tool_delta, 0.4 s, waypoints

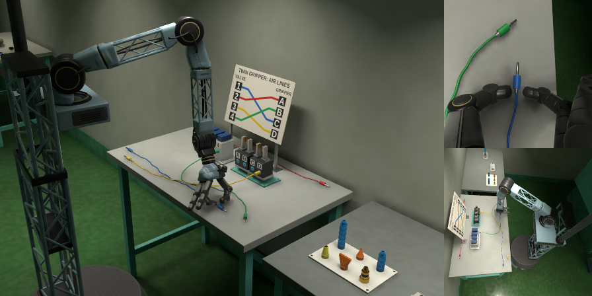R -16 1097 1855, 22 86 -46, -78 -13 -61, 19, tips 0 -23 157, 30 122 160, 0 19 159, -30 123 159. Base. Camera 1116, 0 41 91, 100 0 0

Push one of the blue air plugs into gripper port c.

R496498509500500500504t500499501i500503498m500503502r500501499 B501500500
